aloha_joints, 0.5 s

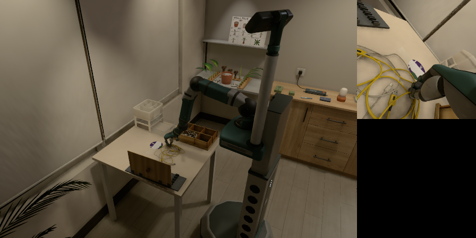R joints -4 70 99 -27 -9, 605 44 28, 2 -9 -100, 98 19 0, 0, tips 15 42 125, 24 49 125, 9 50 126. Torso joints 756. Base. Camera -329 1239 1151, 50 -70 -51, -82 -58 0
[-0.063, 1.230, 1.728, -0.469, -0.158, 0.00, 0.015, 0.042, 0.125, 0.024, 0.049, 0.125, 0.009, 0.050, 0.126, 0.756, 0.000, 0.000, 0.000]

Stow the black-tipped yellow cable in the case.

[-0.062, 1.176, 1.767, -0.453, -0.159, 0.00, 0.017, 0.064, 0.117, 0.021, 0.041, 0.122, 0.006, 0.039, 0.120, 0.757, 0.000, 0.000, 0.000]
